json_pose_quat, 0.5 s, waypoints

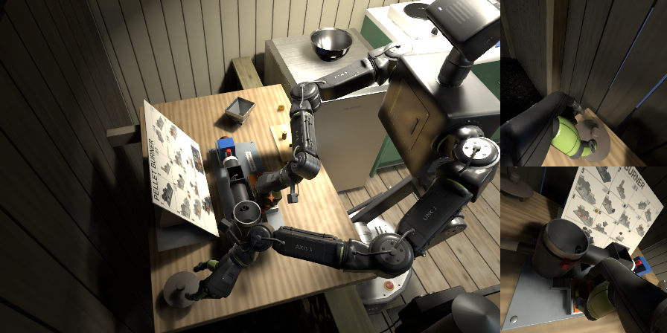R 517 74 51, -1 2 -100, 93 -37 -2, 10, tips 16 29 123, 17 62 125, 6 45 63, -10 43 56, -22 42 51. L 756 327 109, 72 -27 -65, -33 -94 2, 35, tips 15 -12 124, 15 -81 125, 6 -44 74, -10 -40 66, -21 -39 60. Base. Camera 651 668 970, -8 -63 -77, -99 14 0
{"right": {"position": [0.517, 0.074, 0.051], "rotation": [0.012, -0.828, -0.561, -0.001], "gripper": 0.010, "thumb": [0.016, 0.029, 0.123], "index": [0.017, 0.062, 0.125], "middle": [0.006, 0.045, 0.063], "ring": [-0.010, 0.043, 0.056], "little": [-0.022, 0.042, 0.051]}, "left": {"position": [0.756, 0.327, 0.109], "rotation": [0.079, 0.895, -0.151, 0.413], "gripper": 0.035, "thumb": [0.015, -0.012, 0.124], "index": [0.015, -0.081, 0.125], "middle": [0.006, -0.044, 0.074], "ring": [-0.010, -0.040, 0.066], "little": [-0.021, -0.039, 0.060]}, "base": [0.000, 0.000, 0.000]}

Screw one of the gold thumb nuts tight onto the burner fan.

{"right": {"position": [0.516, 0.067, 0.051], "rotation": [0.008, -0.830, -0.557, 0.002], "gripper": 0.027, "thumb": [0.016, 0.016, 0.124], "index": [0.016, 0.077, 0.125], "middle": [0.006, 0.045, 0.068], "ring": [-0.010, 0.042, 0.059], "little": [-0.021, 0.039, 0.054]}, "left": {"position": [0.756, 0.327, 0.110], "rotation": [0.078, 0.894, -0.151, 0.414], "middle": [0.007, -0.043, 0.073], "ring": [-0.010, -0.041, 0.066]}}
